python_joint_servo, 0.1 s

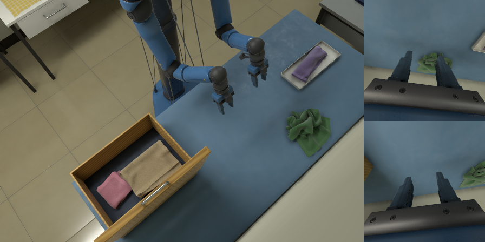R joints -14 17 112 -4 -111 11, 547 -115 1077, 31 0 -95, -1 100 0, 49. L joints -14 17 112 -5 -111 12, 546 116 1076, 31 0 -95, -1 100 0, 49. Torso joints 792. Base. Camera 1016 -664 2425, -37 23 -90, 64 77 -7
right.servo_j([-0.243, 0.293, 1.954, -0.074, -1.940, 0.200])
right.gripper.move(0.049)
left.servo_j([-0.249, 0.292, 1.955, -0.082, -1.945, 0.213])
left.gripper.move(0.049)
torso.move(0.792)
base.move(0.000, 0.000, 0.000)

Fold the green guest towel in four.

right.servo_j([-0.242, 0.291, 1.957, -0.073, -1.941, 0.199])
left.servo_j([-0.251, 0.291, 1.957, -0.084, -1.947, 0.215])
base.move(0.014, 0.056, 0.002)
